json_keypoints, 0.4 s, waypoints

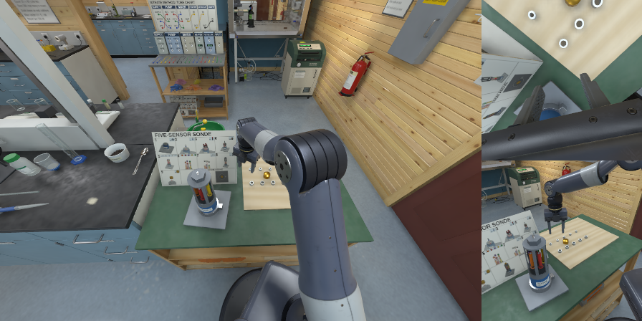R 419 432 191, 0 -1 -100, 3 -100 1, 57. Base. Head 33 49. Camera 7 198 774, 56 36 -75, 54 -84 0
{"arm": {"points": [419.5, 433.0, 310.8, 417.7, 470.4, 190.5, 420.1, 393.2, 191.2]}, "base": [0.0, 0.0, 0.000], "head": [0.572, 0.847]}

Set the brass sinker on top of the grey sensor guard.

{"arm": {"points": [528.1, 380.0, 225.5, 513.5, 415.2, 105.3, 541.4, 343.1, 105.7]}, "head": [0.570, 0.847]}
